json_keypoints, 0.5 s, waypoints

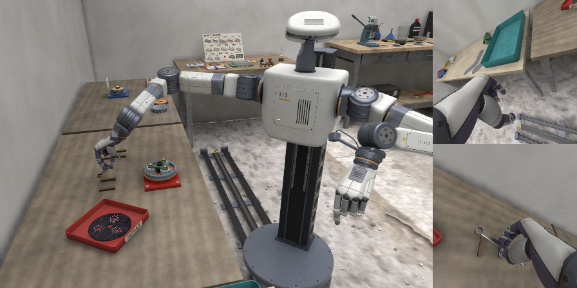R 547 -577 89, 0 0 -100, 39 -92 0, 8, tips 15 36 125, 24 59 125, 6 59 126, -11 43 56, -22 42 51. L 499 270 163, 0 0 -100, -99 17 0, 32, tips 15 -14 124, 15 -79 126, 6 -43 74, -9 -40 66, -21 -39 60. Base. Camera 1263 345 705, -77 -47 -44, -52 86 -1
{"right": {"points": [546.5, -577.1, 209.3, 541.6, -564.0, 89.3, 552.6, -590.0, 89.3], "thumb": [14.9, 35.6, 124.7], "index": [24.0, 58.8, 125.1], "middle": [6.0, 58.7, 125.9], "ring": [-10.5, 42.7, 56.1], "little": [-21.9, 41.7, 51.3]}, "left": {"points": [499.7, 270.6, 282.7, 473.9, 274.8, 162.7, 525.1, 265.9, 162.7], "thumb": [14.6, -14.3, 124.4], "index": [15.0, -79.2, 125.6], "middle": [6.0, -43.2, 74.0], "ring": [-9.5, -40.2, 65.8], "little": [-21.1, -38.9, 59.8]}, "base": [0.0, 0.0, 0.000]}

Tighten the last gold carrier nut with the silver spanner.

{"right": {"points": [480.8, -415.6, 212.5, 471.9, -411.2, 92.5, 488.7, -422.2, 92.5], "thumb": [16.9, 53.7, 118.3], "index": [22.4, 50.6, 122.2], "middle": [5.5, 48.8, 121.5], "ring": [-10.3, 42.6, 56.2], "little": [-21.4, 41.7, 51.3]}, "left": {"points": [499.6, 270.5, 282.6, 473.8, 274.7, 162.7, 525.1, 265.8, 162.6], "thumb": [14.8, -13.8, 124.9], "index": [15.0, -79.4, 125.7], "middle": [6.0, -43.3, 74.0], "ring": [-9.5, -40.4, 65.7], "little": [-20.9, -38.9, 59.9]}}
